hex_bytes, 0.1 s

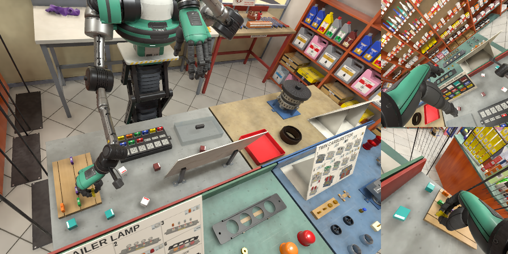R -229 800 324, -1 100 1, -88 0 -47, 4, tips 15 35 124, 23 54 125, 6 53 126, -10 40 63, -21 39 57. L 43 317 527, 0 100 0, -46 0 89, 96, tips 15 12 123, 21 -106 124, 4 -106 125, -13 -107 122, -28 -104 102. Base. Camera 871, 14 74 66, 98 -19 0

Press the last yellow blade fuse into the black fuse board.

79573B7797FE80770BFFF8008008008008008008008008008008008007FC8017F3800800800800800800000800800800800800800800800800800800800800800800800800800
